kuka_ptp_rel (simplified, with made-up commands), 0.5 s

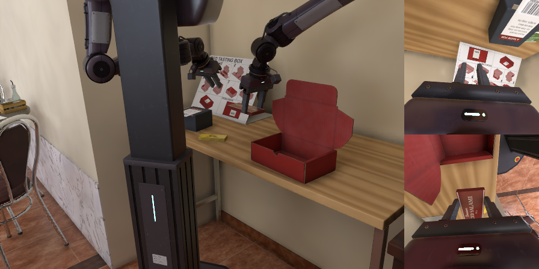R joints 33 74 -86 132 -36 -38 67, 253 -186 160, 15 21 -97, -80 60 0, 59. L joints -9 11 -44 112 29 -60 -4, 437 6 201, 58 -20 -79, 32 95 0, 24. Torso joints 931. Base. Camera -891 -436 481, 88 34 -33, 34 -94 -6

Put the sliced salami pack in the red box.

R: PTP_REL {A1 -13.93, A2 14.97, A3 -10.49, A4 -0.17, A5 31.04, A6 9.26, A7 -27.17}
R: GRIP(50.2)
L: PTP_REL {A1 -0.03, A2 -0.12, A3 0.25, A4 -0.08, A5 -0.33, A6 -0.01, A7 0.07}
